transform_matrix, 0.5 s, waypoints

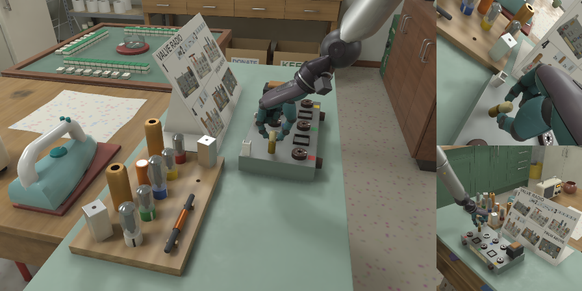R 518 -171 100, 0 0 -100, 100 -1 0, 9, tips 16 31 123, 16 65 124, 7 45 70, -10 41 63, -21 41 56. Base. Camera 476 513 525, 21 -80 -56, -97 -24 -1
matrix: 0.005 1.000 0.004 0.518 1.000 -0.005 -0.002 -0.171 -0.002 0.004 -1.000 0.100; gripper: 0.009; thumb: 0.016 0.031 0.123; index: 0.016 0.065 0.124; middle: 0.007 0.045 0.070; ring: -0.010 0.041 0.063; little: -0.021 0.041 0.056
base: 0.000 0.000 0.000

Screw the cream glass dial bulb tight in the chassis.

matrix: 0.003 1.000 0.004 0.518 1.000 -0.003 -0.002 -0.171 -0.002 0.004 -1.000 0.100; gripper: 0.000; thumb: 0.005 0.041 0.123; index: 0.026 0.055 0.124; middle: 0.006 0.045 0.070
